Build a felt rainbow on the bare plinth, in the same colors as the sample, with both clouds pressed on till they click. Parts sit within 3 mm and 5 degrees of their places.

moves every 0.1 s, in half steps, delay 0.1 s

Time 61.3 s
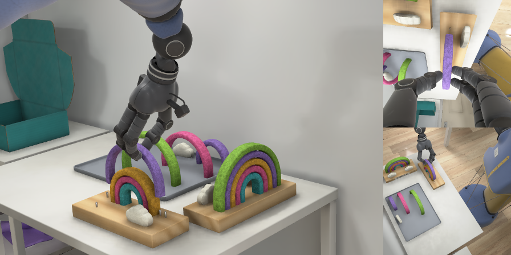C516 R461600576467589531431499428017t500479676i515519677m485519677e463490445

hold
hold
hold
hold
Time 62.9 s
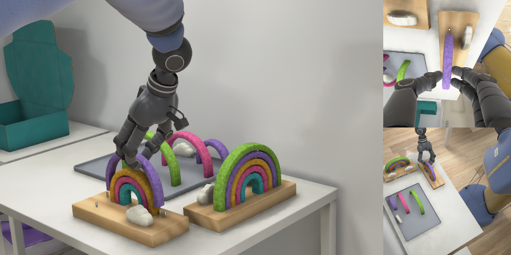C516 R461607575467588534430501429017t500479676i515519677m485519677e465495443

R499514501
R497504500
hold
hold
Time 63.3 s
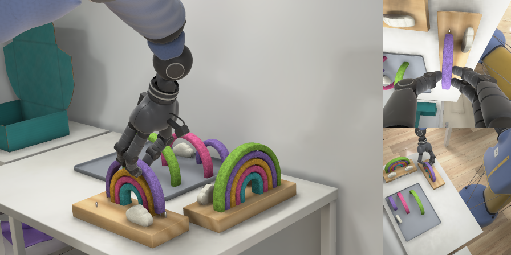C516 R461609575467588534430501429020t500478676i515519678m485520678e465496443

hold
R499506501
R499514501
R499512501
R497504503
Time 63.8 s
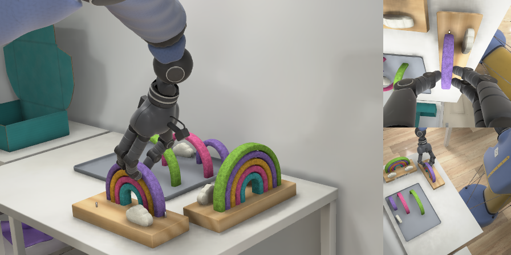C516 R461611575467588534430501429021t500477676i515520678m485520678e466497444

R496500501
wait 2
Rt500505499i500497500m500496499
Rt500502500i500499500m500499500
Rt500499500i500501500m500501500
Rt500498500i500502500m500502500
Rt500497500i500503500m500503500
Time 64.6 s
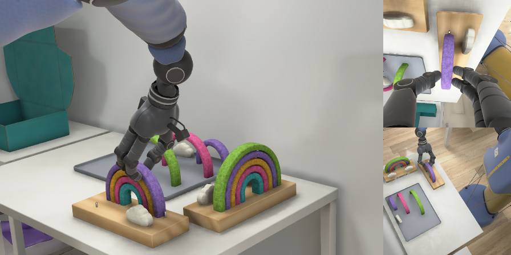C516 R461611575467588534430501429025t500475677i515522678m485522678e466498444

Rt500496500i500504500m500504500
Rt500494500i500507500m500507500
Rt500496500
hold
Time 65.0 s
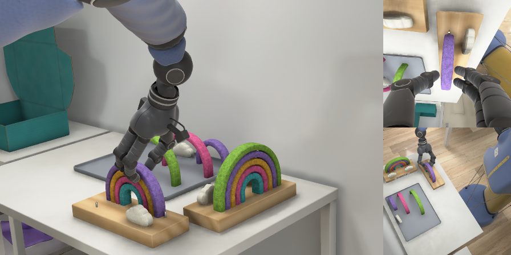C516 R461611575467588534430501429036t500469677i515528678m485528678e466498444

R499496501
R500492500
R503474497
R507452499
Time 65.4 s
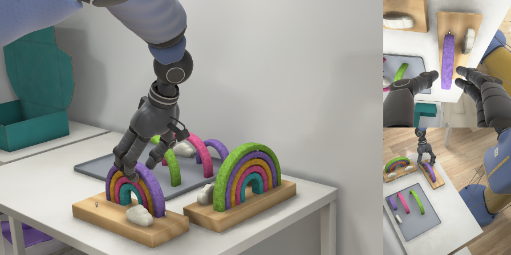C516 R461609575467588534430501429038t500469677i515530678m485529678e465497443

R515434522e492466512
R520428552
R523438579
R524454595497500500500
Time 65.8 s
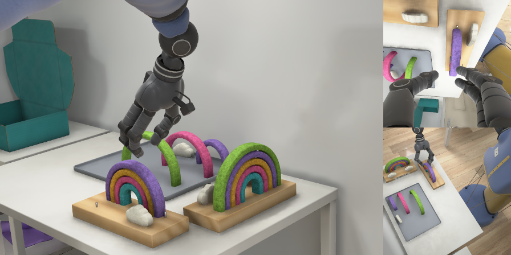C516 R466596584467588534430501429038t500469677i515530678m485530678e465489451

R522468602e521482594
R519478604e520488596
R517486601500502497500e517496596
R515492603e515502597
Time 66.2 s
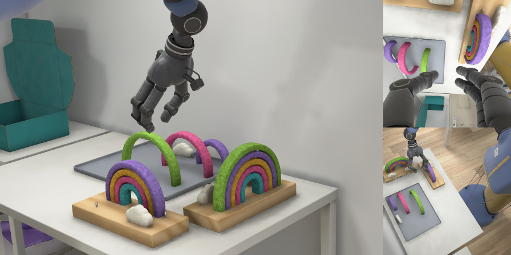C516 R471591606467589532429500429038t500469677i515530678m485530678e469486472

R514500607e515510600
R509512605500502500500e514516601
R500532598
R493544585500502497500
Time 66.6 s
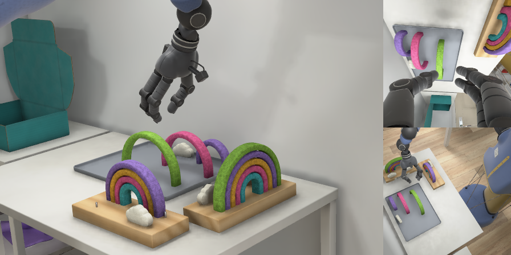C516 R473594628467589532429499430038t500469677i515530678m485530678e472488495

R488548557
R483540529
R487524509
R494508503
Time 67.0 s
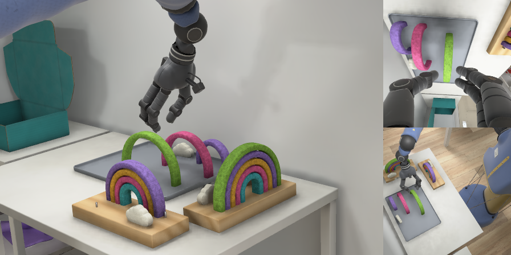C516 R471603636468589532429500430038t500469677i515530678m485530678e473493503

hold
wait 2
R497500500
hold
hold
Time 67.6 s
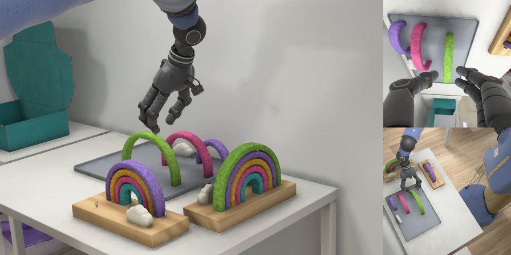C516 R471603636468589532429500430038t500469677i515530678m485530678e474494503

hold
R496504504499500501500
R493512507
R487530512
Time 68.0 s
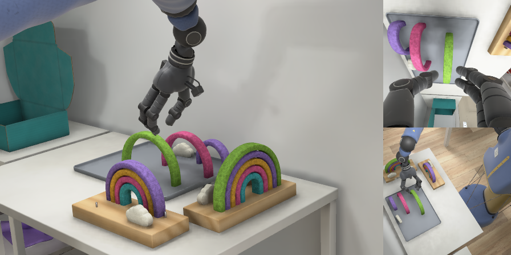C516 R470605637468589532429499430038t500469677i515530678m485530678e474495504

R484542515
R484540515
R485530513e503518519
R488518508
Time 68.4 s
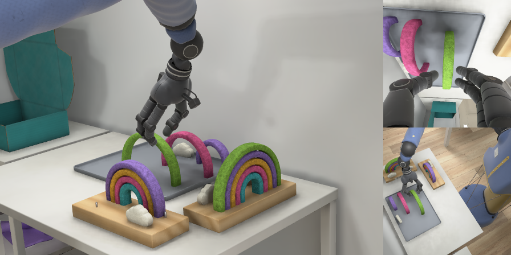C516 R468613640468589532429499430038t500469677i515530678m485530678e475499507

R493506504
hold
hold
Rt500504500i500495500m500495500
Rt500505500
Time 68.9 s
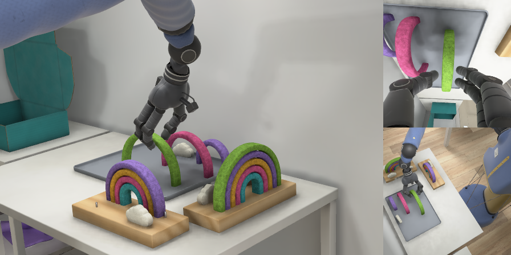C516 R467614640468589532429499430038t500469677i515529678m485529678e475500508

Rt500505500i500494500m500494500
Rt500505500i500494500m500494500
Rt500505500i500494500m500494500
Rt500505500i500494500m500494500
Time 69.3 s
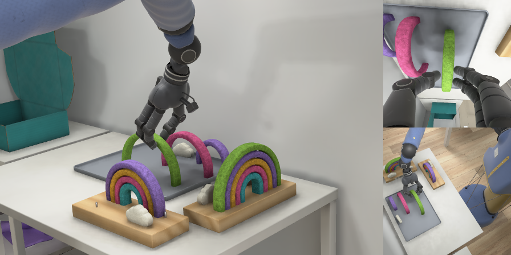C516 R467614640468589532429499430025t500475677i515522678m485522678e475500508

Rt500501499i500499499m500498499
Rt500504498i500497498m500497498
Rt500507497i500495498m500495498
hold
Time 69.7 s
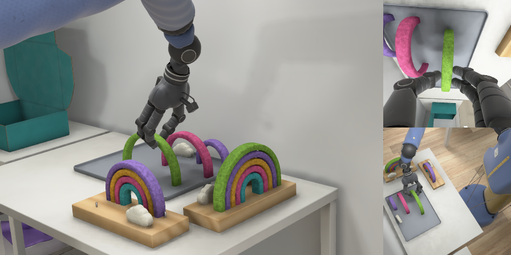C516 R467614640468589532429499430021t500477676i515520678m485520678e475500508

R499494501
R497474500
R497450497
R494430478t500506499
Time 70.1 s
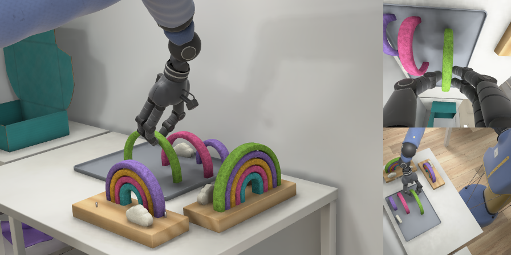C516 R467609640468589532428499430019t500478676i515519678m485520678e474497506

R492420456
R492422435500498500500e487454433
R492434420i500495498m500495498e486460423
R493446412499498501500e485470416
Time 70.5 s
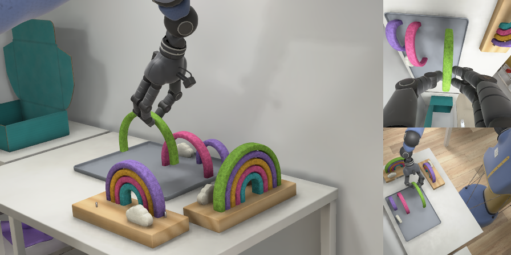C516 R466594627468589532429500430017t500479676i515519678m485519678e472487492

R491454408e484478412
R492460405e483480410
R490464403499498501500e481484409
R489472402e479490408
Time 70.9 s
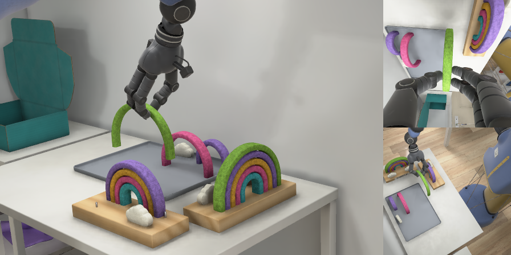C516 R465585606468589532429500429017t500479676i515518677m485519677e468482471

R490478400499498501500e476494405
R490488398e474500407
R490500400499498501500e476508411
R490524412e484520426
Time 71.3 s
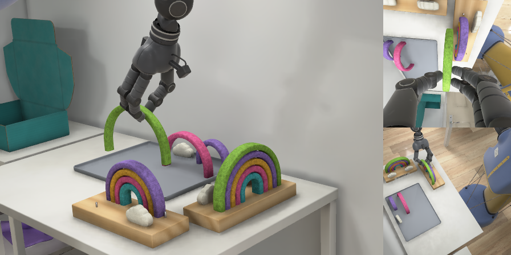C516 R463583585467589532430500429017t500479676i515518677m485519677e462482450

R492544429e491528443
R496554460
R499546487
R497528500
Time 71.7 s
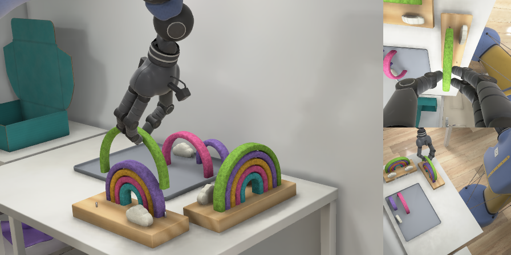C516 R463593574467589532430499429017t500480676i515518677m485519677e462488443

R497512503
hold
Rt500506498i500496500
hold
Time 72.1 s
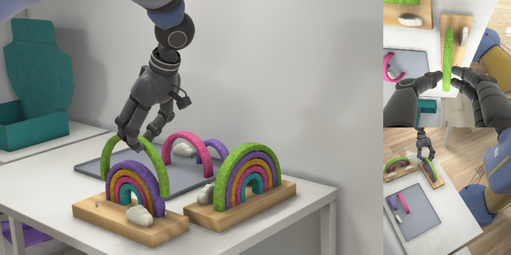C516 R463595574467589531430499429016t500480676i515518677m485519677e462489443

hold
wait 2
R496498501
hold
R496498501
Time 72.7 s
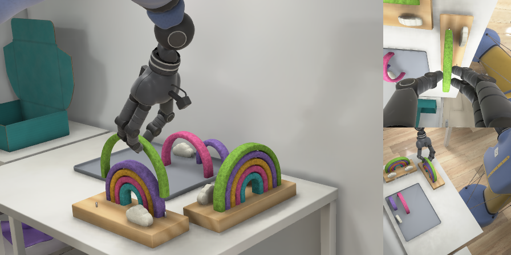C516 R462595575467589531430499429016t500480676i515518678m485519677e462489443

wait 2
R496508501
R493520501497498500500
R496524501
R497520503
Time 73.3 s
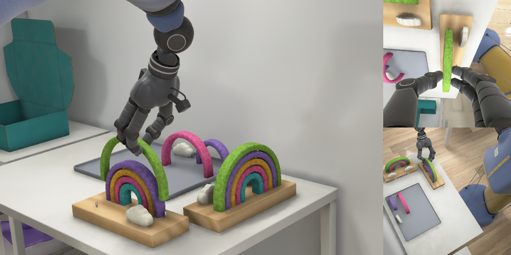C516 R462598575466589530431498428016t500480676i515518678m485519677e463490445

R497518500
R497518500
R497520500e504508502
R497518503i500495498m500495499
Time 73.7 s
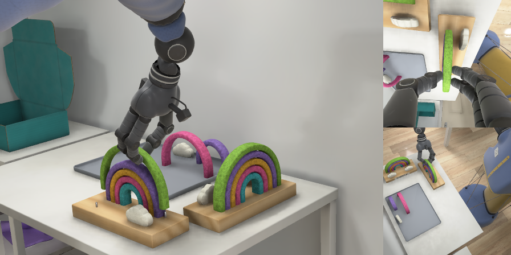C516 R462603574466589530431498428016t500480676i515518678m485519677e464492445

R497512503
hold
R497506500
hold
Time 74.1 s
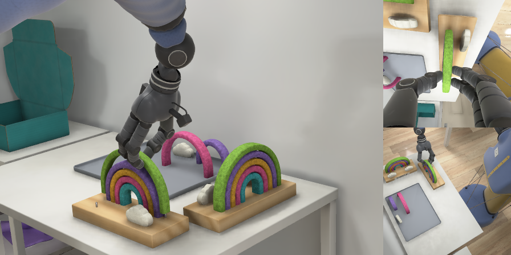C516 R462605575466589530431498428016t500480676i515518678m485518677e465492446

hold
hold
hold
hold
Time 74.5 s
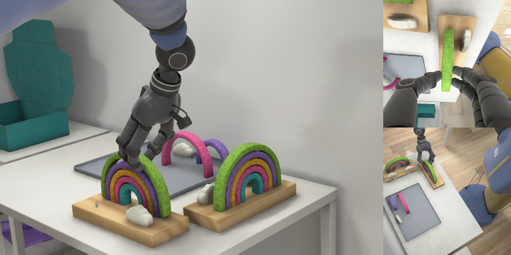C516 R462606575466589530431498428019t500478677i515519678m485520678e465493446

hold
R499496499
hold
hold
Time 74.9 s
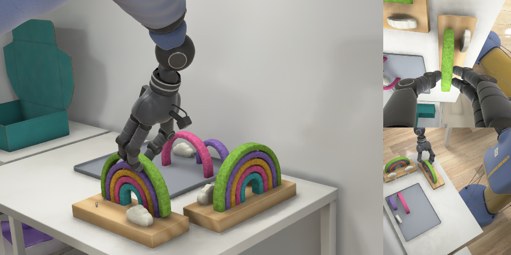C516 R462605574466589530431498428021t500477677i515520678m485520678e465492445

hold
R499506501
R499512501
R497510503
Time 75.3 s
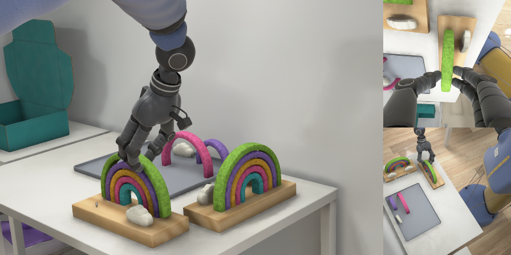C516 R462607574466589530431498428021t500477677i515520678m485521678e465493446

R497502503
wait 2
Rt500505499i500496499m500497499
Rt500499500i500499500m500499500
Rt500498500i500501500m500501500
Rt500497500i500503500m500503500
Rt500497500i500504500m500504500
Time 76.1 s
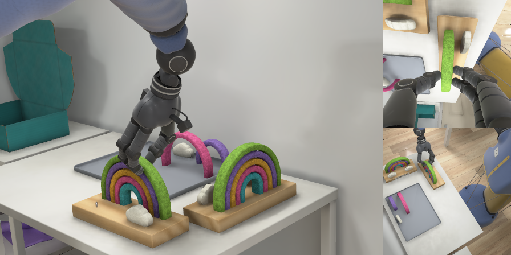C516 R462607574466589530431498428024t500475677i515522679m485522679e465494446

Rt500493500i500508500m500508500
R497496500t500486500i500515500m500515500
Rt500479499i500521499m500521499
Rt500479499i500522499m500522499
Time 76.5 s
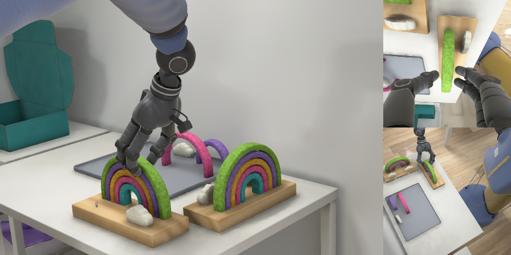C516 R462608574466589530431498428046t500464677i515533679m485533679e465494446

hold
Rt500493500
hold
hold
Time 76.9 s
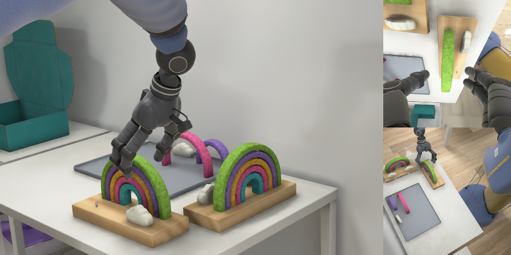C516 R462608574466589530431498428082t500447677i515551678m485551678e465494446

hold
R500484503500502500500
R506458503499504499500
R511438517496510498500
R511430544493520498500e496464531
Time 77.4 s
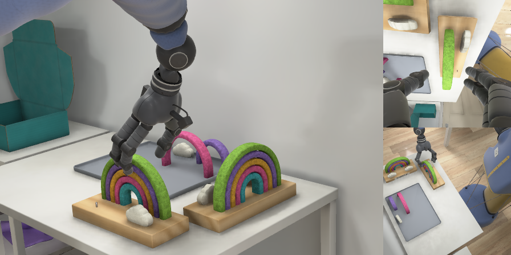C516 R463602575468590530429498430083t500447677i515551678m485551678e464491446

R511436571490530498500e503464554
R512452584489536499500e511472568
R510470588489536499500e515482576
R509482590490536498500e516490577
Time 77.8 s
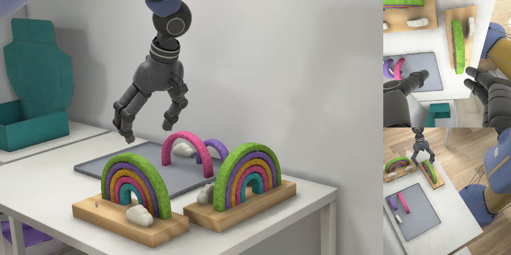C516 R467591590475592530415494448083t500447677i515551678m485551678e466483460

R506488592493538498500e516496580
R506492592494538497500e515498581
R506498592494538497500e513500586
R506502592494538497500e512504587
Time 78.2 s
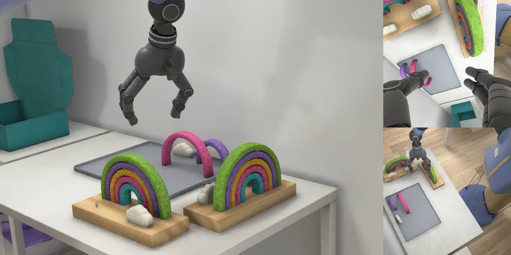C516 R469589609484594530404492473083t500447677i515551678m485551678e468482479

R506506592497538497500e509508590
R506510592497538497500e507512588
R504512591497538497500e504512591
R504514591499538496500e503516592
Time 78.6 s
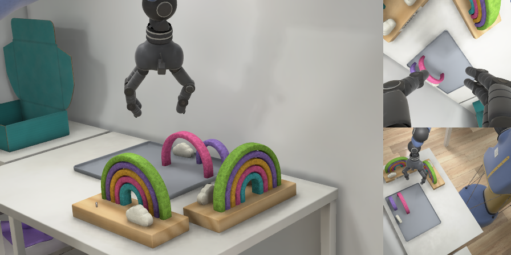C516 R471591629494595529400493502083t500447677i515551678m485552678e469483499

R506520589500538497500e502522591
R507524588500538497500e499524591
R507526588502538496500e497528592
R506528587502538496500e494532592
